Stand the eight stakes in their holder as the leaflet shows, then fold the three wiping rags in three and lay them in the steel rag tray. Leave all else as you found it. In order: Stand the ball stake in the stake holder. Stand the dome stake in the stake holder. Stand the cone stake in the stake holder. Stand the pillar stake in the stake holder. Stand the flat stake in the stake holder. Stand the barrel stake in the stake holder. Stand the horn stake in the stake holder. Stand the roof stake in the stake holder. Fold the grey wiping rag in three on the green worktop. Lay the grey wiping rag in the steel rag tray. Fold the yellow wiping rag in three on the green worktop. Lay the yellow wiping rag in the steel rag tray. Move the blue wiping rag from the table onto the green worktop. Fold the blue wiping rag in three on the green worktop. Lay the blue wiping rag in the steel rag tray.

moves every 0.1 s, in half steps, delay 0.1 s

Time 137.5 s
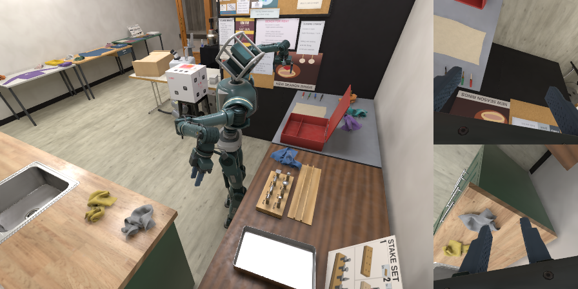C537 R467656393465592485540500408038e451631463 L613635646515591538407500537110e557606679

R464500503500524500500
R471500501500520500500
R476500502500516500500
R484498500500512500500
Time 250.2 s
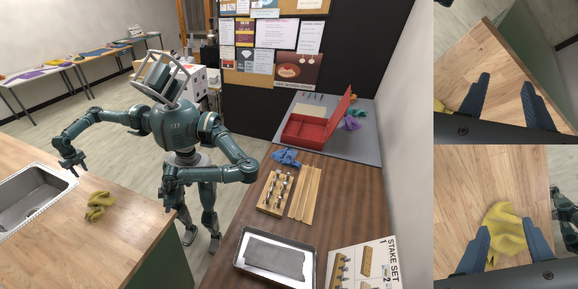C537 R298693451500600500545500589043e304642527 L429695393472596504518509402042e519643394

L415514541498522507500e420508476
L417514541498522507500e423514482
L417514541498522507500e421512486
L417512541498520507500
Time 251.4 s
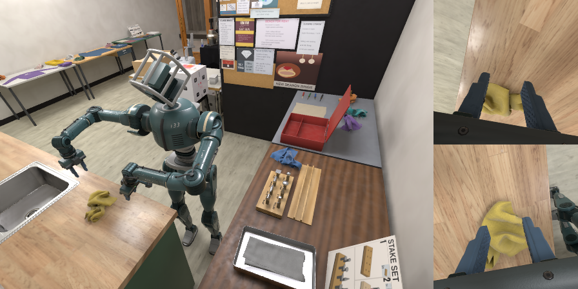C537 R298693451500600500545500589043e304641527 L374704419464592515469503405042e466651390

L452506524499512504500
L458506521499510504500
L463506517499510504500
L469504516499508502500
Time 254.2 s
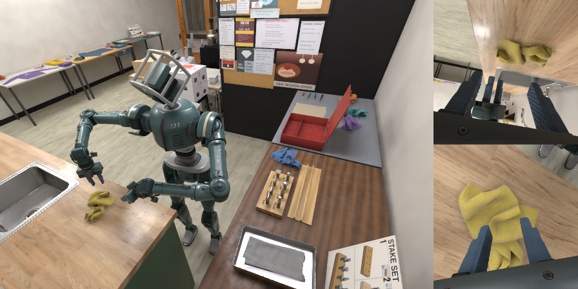C537 R323706442500600500598500521038e301640514 L379692410428559536455500411060e494667392

R534520486500534500500 L509494494503500505500
R534518486500536500500e499492469 L503496497
R532518488500534500500 L501500498
R530522487500532500500
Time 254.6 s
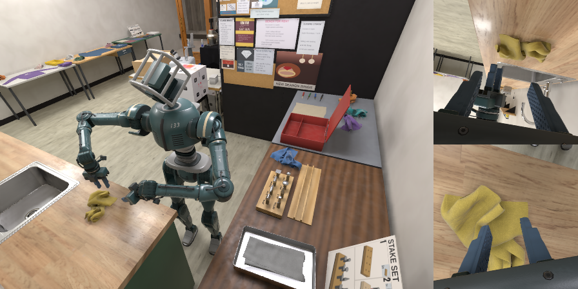C537 R330711439500600500600500495038e300639507 L381691409427557537455500411060e496668392

R526530489500530500500
R518538491500522500500
R511546495500514498500
R507546496500510500500
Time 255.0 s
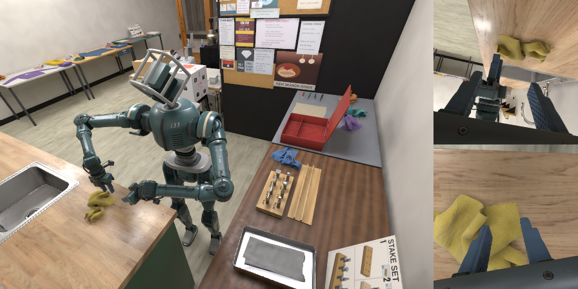C537 R335719437500600500597500477038e300641500 L381692409427557537455500411060e496668392

R505540497500508500500
R503530497498506500500
R502520500
R502510500500502500500
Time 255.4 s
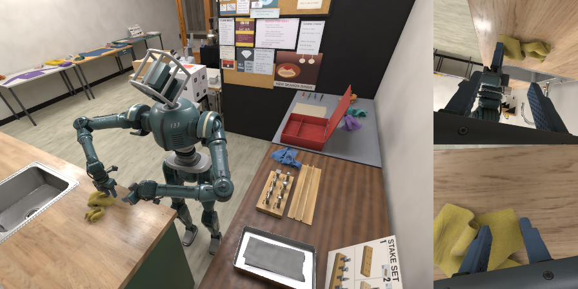C537 R336726437500600500596500473038e300643498 L381692409427557537455500411060e496668392

hold
hold
hold
R498504500
R497508503
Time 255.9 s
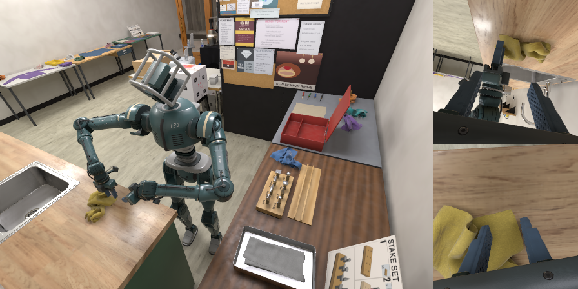C537 R336727437500600500596500472038e300644497 L381692409427557537455500411060e496668392

R495514503
R495516503
R493516504
R491516504
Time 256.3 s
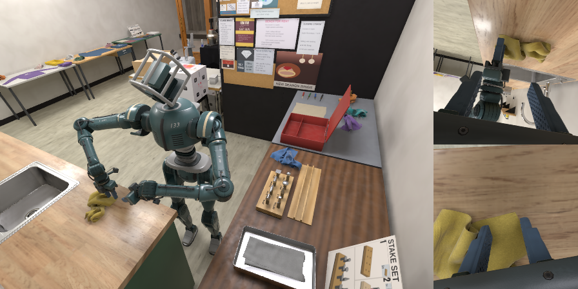C537 R334730437500600500596500472038e300644498 L381692409427557537455500411060e496668392

R488514503
R490512502
R494510501
R498508500
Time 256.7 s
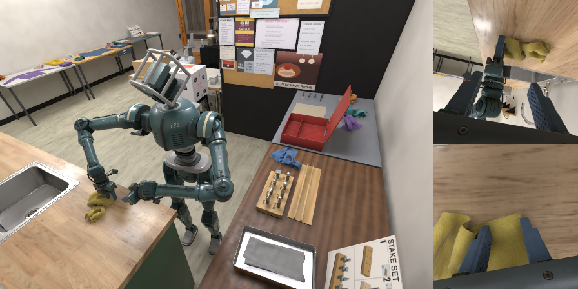C537 R332733438500600500596500472038e300645498 L381692409427557537455500411060e496668392

R500506500
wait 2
R500504500500500498497
hold
R500504500500500500497
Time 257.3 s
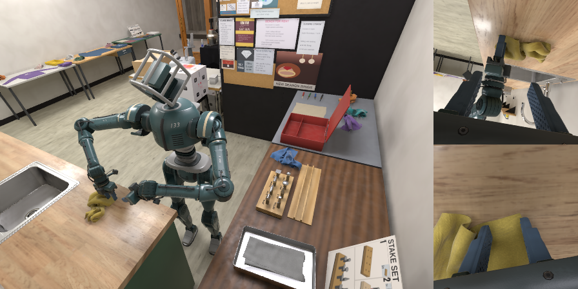C537 R332733438500600500596500472036e300645498 L381692409427557537455500411060e496668392

hold
R502504501500500500497
hold
R500504502501500498497
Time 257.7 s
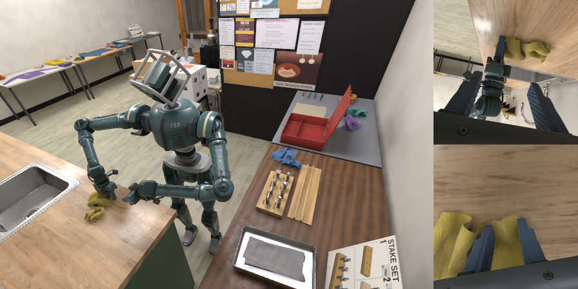C537 R332733438499600499596501472030e300645498 L381692409427557537455500411060e496668392

hold
R500504500500500500497
R500504502500500500500
R502504501502500500497
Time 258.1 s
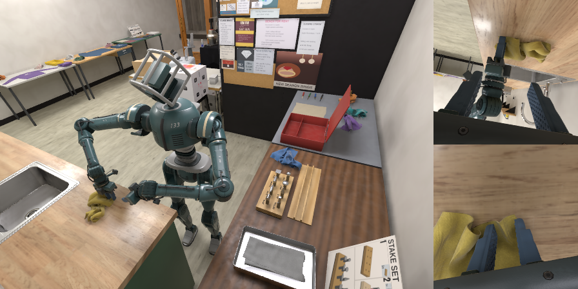C537 R332733438500600500596500472025e300645498 L381692409427557537455500411060e496668392

hold
R502504500500500498497
hold
R500504502500500500497
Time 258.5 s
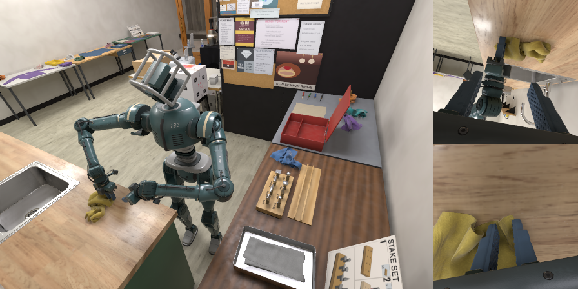C537 R332733438500600500596500472019e300645498 L381692409427557537455500411060e496668392

hold
R500504502501500498497
Re499494496
R502504500500500500497
